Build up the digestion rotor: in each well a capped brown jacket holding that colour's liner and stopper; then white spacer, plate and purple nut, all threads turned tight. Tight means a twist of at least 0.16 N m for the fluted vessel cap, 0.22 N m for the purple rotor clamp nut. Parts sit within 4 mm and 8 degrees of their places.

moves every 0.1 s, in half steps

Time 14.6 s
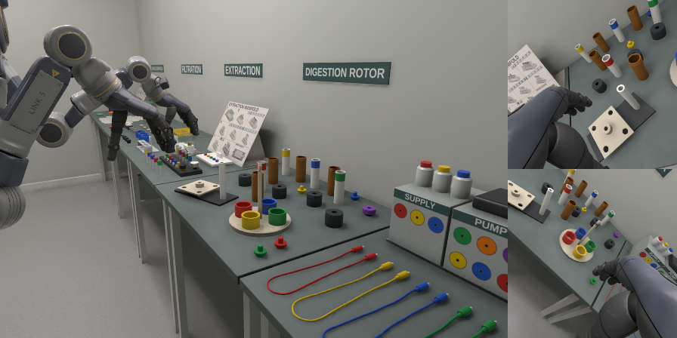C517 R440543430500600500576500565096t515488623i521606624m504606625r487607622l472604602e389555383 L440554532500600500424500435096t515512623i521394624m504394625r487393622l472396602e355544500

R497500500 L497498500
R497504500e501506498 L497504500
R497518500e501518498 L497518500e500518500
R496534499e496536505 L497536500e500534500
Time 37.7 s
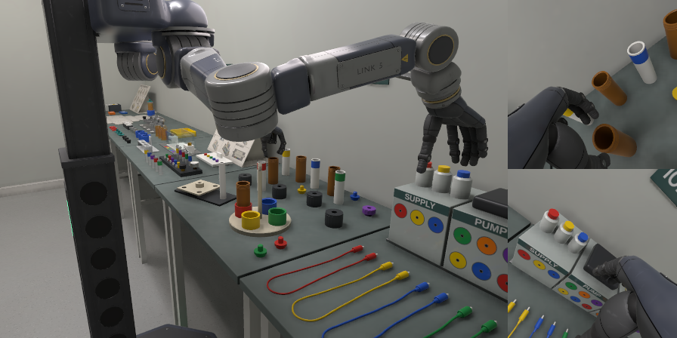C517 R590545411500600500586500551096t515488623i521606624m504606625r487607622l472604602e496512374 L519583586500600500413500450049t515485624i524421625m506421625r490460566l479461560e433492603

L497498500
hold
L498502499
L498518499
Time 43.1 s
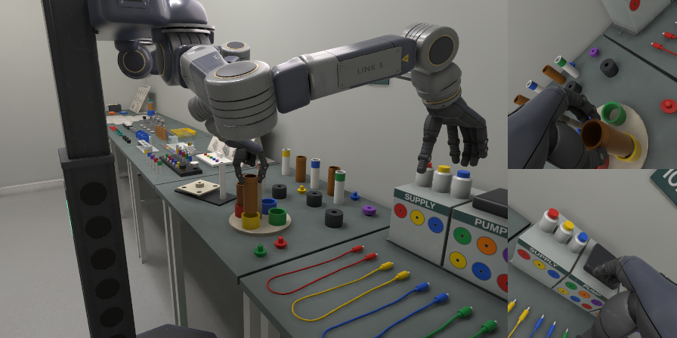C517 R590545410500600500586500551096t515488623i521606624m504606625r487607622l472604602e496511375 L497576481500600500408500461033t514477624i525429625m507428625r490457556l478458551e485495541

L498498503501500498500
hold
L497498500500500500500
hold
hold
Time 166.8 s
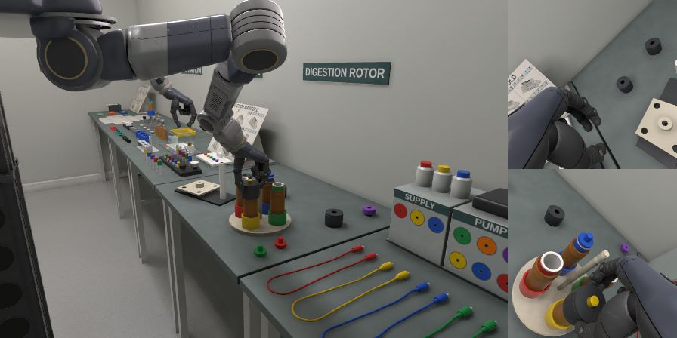C517 R497581481500600500582500557044t515517624i524577625m506576624r490540565l478539559e502489403 L434553578500600500407500464023t515472624i524434625m506434625r490460566l478461560e332495557

R501510498500570500500t504538488i498481496m500484495r500500497e501544558
R501508498500602500500t504534490i498483497m500486496r500500497l501501497e498556582
R501508498500612500500t504530492i498485497m500487497r500500497e492562584
R501508498500614500500t504525494i498488498m500490498r500500497l500500498e483560585
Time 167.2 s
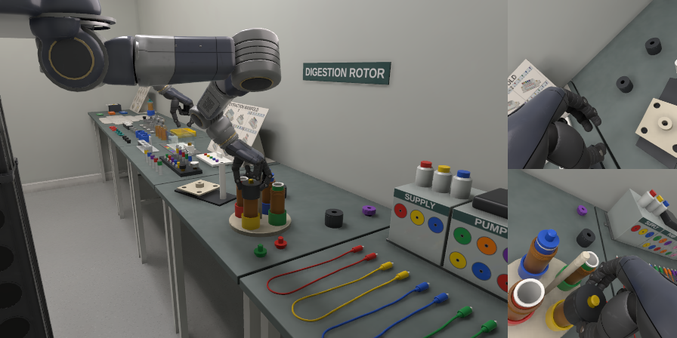C517 R497581481500600500599500489043t513518624i524577625m506576624r490540561l479540555e501498417 L433553579500600500407500464023t515472624i524434625m506434625r490460566l478461560e332495557

R501508496500614500500t504519496i498491498m500493498r500500497l500500498e480554573
R499508494498614499500t504515498i499493499m500495499l500500498e477550563
R499508494498614499500t504512498i499494499m500496499r500501497l500501498e475550556
R498504496497588500500t503506500i499497500m500497500r500500499l500500499e480534540
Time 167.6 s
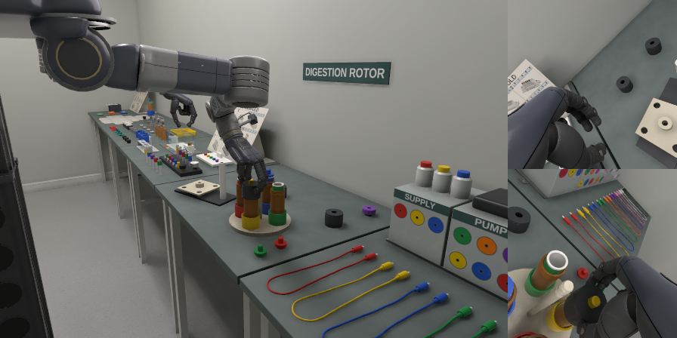C517 R498581481500600501567500426045t512517624i524577625m506577624r490540558l479540553e497509430 L434553578500600500407500464023t515472624i524434625m506434625r490460566l478461560e332495557

R498498496499544502500t501500500i499500500m500499500r500500501l500500501
R499494494t501499500i500502500m500501500e498492509
Rt502498500i500503500m500502500
R497496498501478498500t502498500i500504500m500504500e503476502
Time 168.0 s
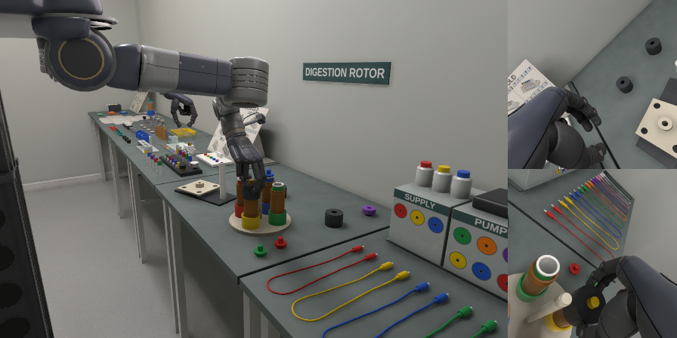C517 R498581481500600500553500415050t513514624i524579625m506578625r490540559l478540554e496509432 L434553578500600500407500464023t515472624i524434625m506434625r490460566l478461560e332495557

R498498499501432498500t502494500i500505500m500505500r500500502l500500502
R500498497500400500500t501496500i500503500r500500504e518454463
R498498496500392500500t501498500r500500504l500500503
R499498494500392500500r500501503
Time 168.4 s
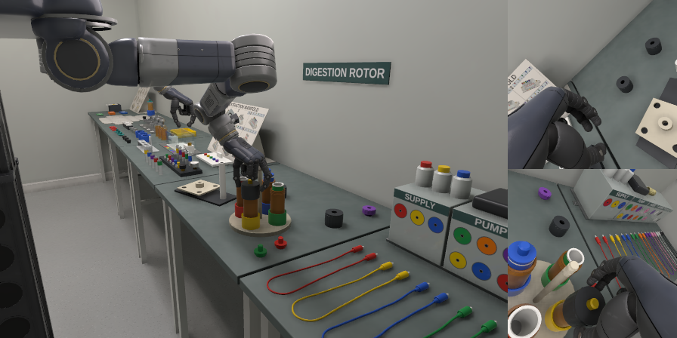C517 R498581481500600500596500472058t514510624i524583625m506583625r490540563l478540556e499500425 L434553578500600500407500464023t515472624i524434625m506434625r490460566l478461560e332495557

R500500497500392500500t501501500r500500502
R498500499500390500500t500506500i500494500m500496500r500500503l501499503e511458416
R498498499500390500500e504450415
R498498496500416500500t500505500m500496500
